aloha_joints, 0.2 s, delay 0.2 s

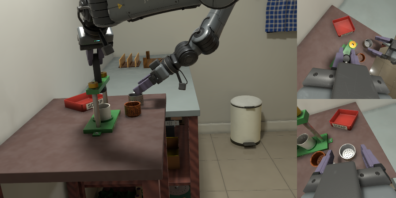R joints -31 24 -31 84 35 0 32, 285 -295 919, 82 -10 -56, -13 -99 0, 82. L joints 1 -9 -27 84 -34 -54 -11, 406 -146 1059, 22 -60 -77, -94 -35 0, 21. Torso joints 743. Base. Camera 197 819 1231, 5 -95 -31, -100 -3 -7
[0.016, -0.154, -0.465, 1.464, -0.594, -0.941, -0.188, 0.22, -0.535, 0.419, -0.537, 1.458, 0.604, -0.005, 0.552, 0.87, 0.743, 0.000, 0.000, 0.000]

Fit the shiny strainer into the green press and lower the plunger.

[0.016, -0.154, -0.465, 1.464, -0.595, -0.942, -0.188, 0.15, -0.528, 0.416, -0.538, 1.446, 0.599, -0.001, 0.554, 0.87, 0.743, 0.000, 0.000, 0.000]
